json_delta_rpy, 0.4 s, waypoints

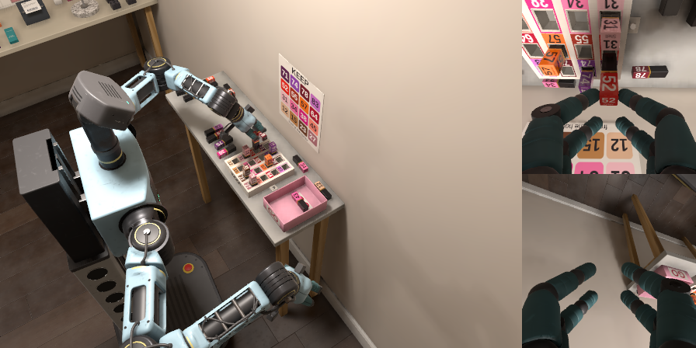R 374 -432 186, 41 22 -88, -48 88 0, 27, tips 19 -22 131, 19 21 131, -19 21 131, -19 -21 131. L 515 156 133, 52 7 -85, -14 99 0, 18, tips 19 17 131, 19 -17 131, -19 -15 131, -19 16 131. Base. Camera 123 -836 1228, 23 58 -78, 91 -42 -4

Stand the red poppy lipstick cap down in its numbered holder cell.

{"right": {"position": {"x": 0.1, "y": -0.1, "z": -0.1}, "thumb": {"thumb_x": 0.0, "thumb_y": 0.0, "thumb_z": -0.4}, "index": {"index_x": 0.0, "index_y": -0.1, "index_z": 0.1}, "middle": {"middle_x": 0.0, "middle_y": -0.1, "middle_z": 0.1}, "ring": {"ring_x": 0.0, "ring_y": 0.1, "ring_z": 0.1}}, "left": {"position": {"x": 1.9, "y": 0.5, "z": -35.0}, "grip": 0.13, "thumb": {"thumb_x": 0.0, "thumb_y": -1.5, "thumb_z": -0.4}, "index": {"index_x": 0.0, "index_y": 1.3, "index_z": 0.0}, "middle": {"middle_x": 0.0, "middle_y": -0.7, "middle_z": 0.1}, "ring": {"ring_x": 0.0, "ring_y": 0.7, "ring_z": 0.1}}}
